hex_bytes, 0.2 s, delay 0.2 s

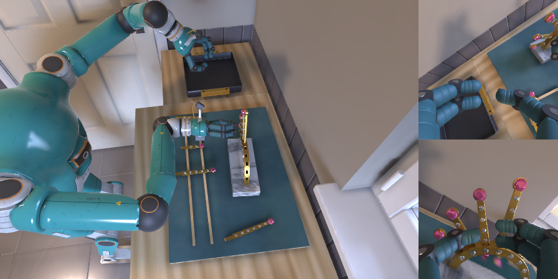R 73 690 552, 100 3 2, 4 -59 -81, 18, tips 0 -19 130, 12 17 131, -12 17 131. L -14 592 761, 64 77 5, -36 36 -86, 18, tips 0 18 130, 12 -17 131, -12 -17 131. Base. Camera 853, -2 81 59, 100 2 0

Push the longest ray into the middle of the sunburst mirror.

6E992B7E891A63684CDAF800800800800800800800800800800800800800800800DB4800800800800800800800800800800800800
